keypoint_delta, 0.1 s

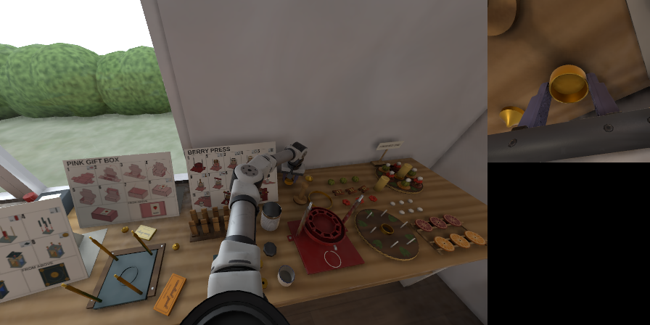R 253 642 643, 3 99 16, -98 0 20, 49. Base. Head -7 39. Camera 674, 0 63 78, 100 0 0

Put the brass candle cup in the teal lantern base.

R500452499490500503510501498 E499500
